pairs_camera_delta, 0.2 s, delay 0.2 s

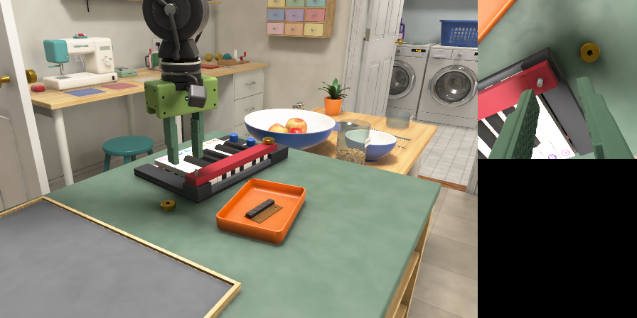R -93 1 632, -1 93 37, -78 23 -58, 38. Camera 1158, 1 -93 -37

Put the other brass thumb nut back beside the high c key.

position x=-30 y=+56 z=-14 rotation rx=+0.2 ry=-15.4 rz=-5.9
